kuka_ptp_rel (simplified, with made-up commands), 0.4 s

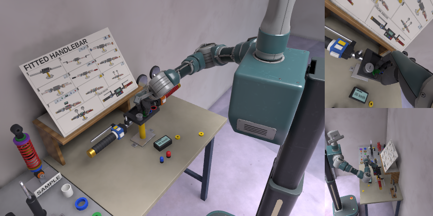R joints 61 32 -81 116 26 -103 94, 498 -54 194, 2 -6 -100, 94 -35 4, 7, tips 13 37 124, 23 59 125, 5 59 124, -10 43 56, -22 42 51. Torso joints 770. Base. Camera -6 695 924, 38 -69 -62, -89 -46 -3

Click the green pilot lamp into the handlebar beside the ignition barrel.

PTP_REL {A1 -0.78, A2 -0.17, A3 -0.25, A4 -1.35, A5 -0.03, A6 0.95, A7 -0.45}
GRIP(0.0)
SET_thumb({thumb_x -0.2, thumb_y 1.0, thumb_z -0.6})
SET_index({index_x 0.8, index_y 1.4, index_z 0.7})
